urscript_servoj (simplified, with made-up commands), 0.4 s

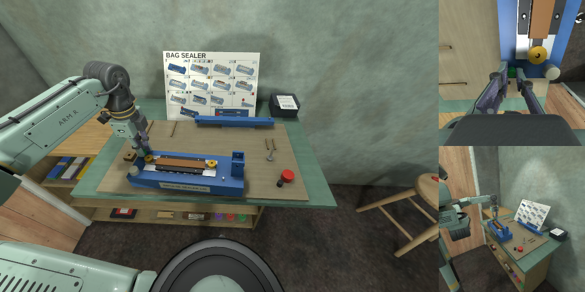R joints -86 104 80 106 -106 -95 76, 629 242 95, 0 1 -100, -99 14 0, 15. Torso joints 609. Base. Camera 236 -3 518, 69 -2 -73, -4 -100 0
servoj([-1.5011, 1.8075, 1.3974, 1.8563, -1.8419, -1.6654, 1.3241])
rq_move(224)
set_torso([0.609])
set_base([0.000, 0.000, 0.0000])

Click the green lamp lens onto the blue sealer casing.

servoj([-1.4986, 1.7890, 1.4159, 1.8647, -1.8204, -1.6533, 1.3197])
rq_move(240)
set_base([0.000, 0.000, -0.0002])
